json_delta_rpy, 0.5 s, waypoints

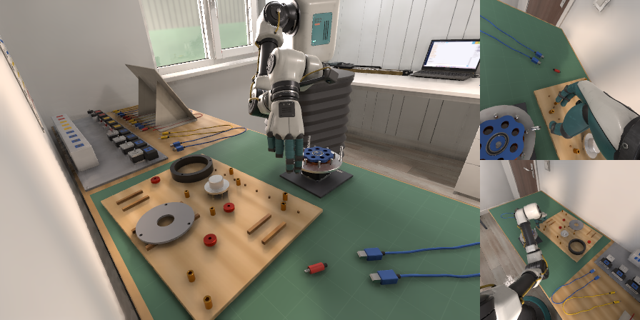R 548 -402 100, -1 0 -100, 89 -46 -1, 41, tips 15 18 124, 23 75 125, 6 74 125, -10 40 66, -21 39 60. Base. Camera 983 -661 387, -84 26 -48, 34 94 -9

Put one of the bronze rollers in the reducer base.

{"arm": {"position": {"x": 11.7, "y": -27.1, "z": -10.4}, "rotation": {"roll": 0.1, "pitch": -0.5, "yaw": 7.4}, "grip": 0.27, "thumb": {"thumb_x": 0.0, "thumb_y": 7.0, "thumb_z": -0.9}, "index": {"index_x": 0.0, "index_y": -7.4, "index_z": 0.0}, "middle": {"middle_x": 0.0, "middle_y": -7.7, "middle_z": 0.0}, "ring": {"ring_x": -0.1, "ring_y": 0.2, "ring_z": -0.8}, "little": {"little_x": 0.3, "little_y": -0.1, "little_z": 0.1}}, "base": {"forward": -0.1, "left": 0.0, "turn_left": 0.0}}
